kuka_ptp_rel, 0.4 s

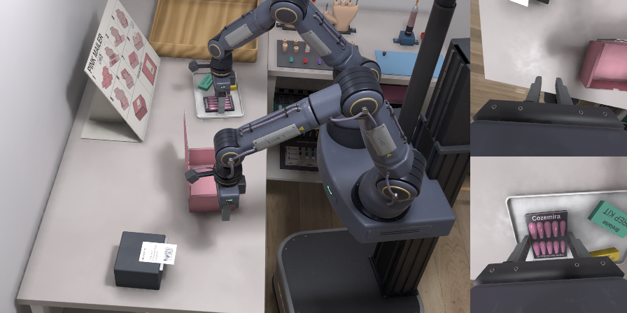R joints -19 46 -56 102 28 42 -44, 442 -353 17, 0 0 -100, 0 -100 0, 70. L joints -25 34 -28 89 -5 60 2, 506 206 136, 0 0 -100, -2 -100 0, 26. Torso joints 473. Base. Camera 705 1253 1393, -14 -69 -71, -99 15 5

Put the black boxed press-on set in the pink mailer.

R: PTP_REL {A1 -6.28, A2 -3.95, A3 -4.50, A4 -0.59, A5 -4.00, A6 5.62, A7 4.19}
R: GRIP(67.0)
